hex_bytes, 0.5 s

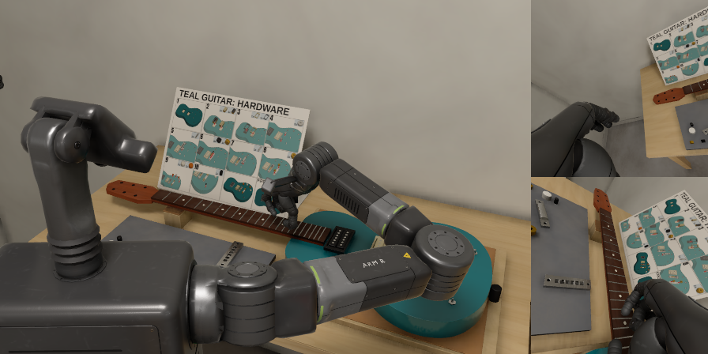R 19 711 999, 1 100 0, -55 0 84, 20, tips 17 23 107, 17 71 108, 6 44 74, -10 40 66, -21 39 59. L -527 357 921, 1 100 1, -1 1 -100, 96, tips 15 12 123, 21 -106 124, 4 -106 125, -13 -107 122, -28 -104 102. Base. Camera 817, -1 51 86, 100 2 0

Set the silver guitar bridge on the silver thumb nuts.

ABAA6681F80A7FF389CBE8008008008008008008008008008008008008008008007FD7FA802800800800000800800800800800800800800800800800800800800800800800800
